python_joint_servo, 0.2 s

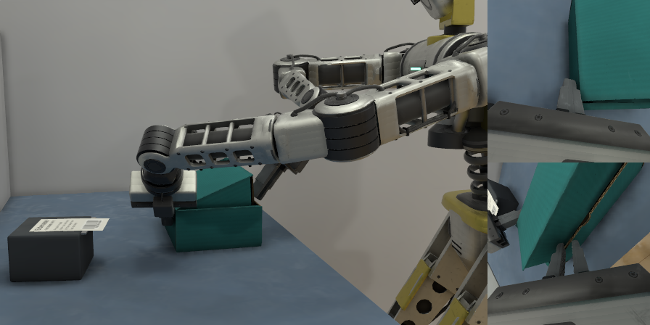R joints 87 10 -102 112 -135 79 138, 427 57 90, 58 16 -80, -35 -83 -43, 14. L joints 71 30 -76 49 -61 69 -79, 593 141 57, 6 -70 -71, -100 -8 0, 0. Torso joints 376. Base. Camera 431 1190 329, 2 -99 -16, -100 -2 0
right.servo_j([1.524, 0.183, -1.780, 1.949, -2.356, 1.386, 2.416])
right.gripper.move(0.014)
left.servo_j([1.236, 0.532, -1.321, 0.862, -1.064, 1.198, -1.379])
left.gripper.move(0.000)
torso.move(0.376)
base.move(0.000, 0.000, 0.000)

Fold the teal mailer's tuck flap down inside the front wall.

right.servo_j([1.543, 0.192, -1.751, 2.010, -2.313, 1.436, 2.431])
left.servo_j([1.235, 0.533, -1.322, 0.867, -1.064, 1.196, -1.378])
